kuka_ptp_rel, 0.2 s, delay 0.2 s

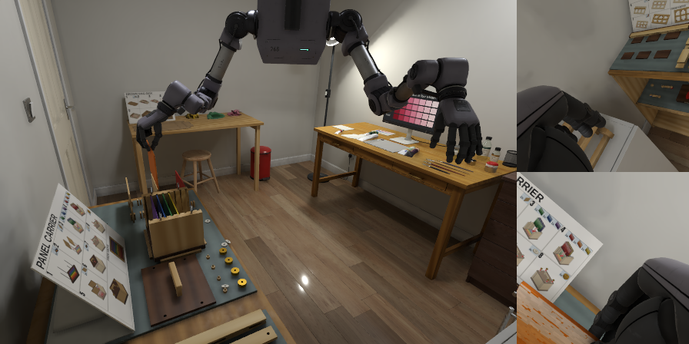R joints -7 27 109 -10 -79 62, 421 -489 339, 4 -8 -100, 60 -80 9, 0, tips 15 39 123, 21 53 125, 5 52 124, -12 42 56, -28 40 51. L joints 26 26 93 25 -82 1, 592 425 435, 0 0 -100, -100 0 0, 96, tips 15 12 123, 26 -105 124, 5 -106 125, -16 -106 122, -40 -102 103. Torso joints 789. Base. Camera 1364 -2 669, -92 -8 -39, -10 99 2

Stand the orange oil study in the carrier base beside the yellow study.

R: PTP_REL {A1 4.85, A2 -9.00, A3 -3.99, A4 -8.43, A5 0.41, A6 -3.22}
L: PTP_REL {A1 0.06, A2 -0.01, A3 -0.05, A4 -0.01, A5 0.01, A6 -0.03}
